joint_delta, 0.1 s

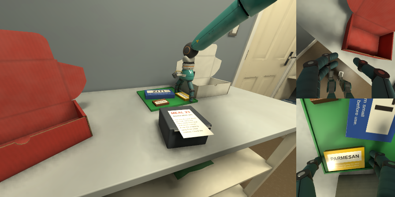R joints 88 91 -118 76 -62 53 -159, 396 -596 846, 0 0 -100, 87 -50 0, 117, tips 0 -68 146, 12 66 147, -12 66 147. L joints 125 65 -124 128 -111 39 18, 440 144 965, 40 -19 -90, 13 -96 26, 36, tips 0 27 145, 12 -26 146, -12 -26 146. Torso joints 481. Base. Head -46 25. Camera 172 -66 1070, 63 -65 -42, -72 -70 0

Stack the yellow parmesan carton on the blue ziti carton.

R500502499503497495502490t500505500i500496500m500495500 L501500500500500500500501t500500500i500500500m500500501 E501500
